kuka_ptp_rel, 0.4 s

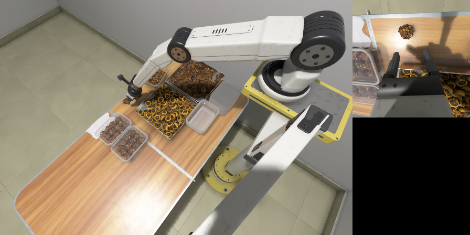R joints -18 104 43 0 11 -168, 663 178 57, 35 11 -93, 12 -99 -8, 52. Camera 149 431 875, 28 -35 -90, -78 -63 0

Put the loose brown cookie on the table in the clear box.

PTP_REL {A1 -0.74, A2 0.41, A3 -1.63, A4 -12.46, A5 1.14, A6 9.15}
GRIP(68.0)
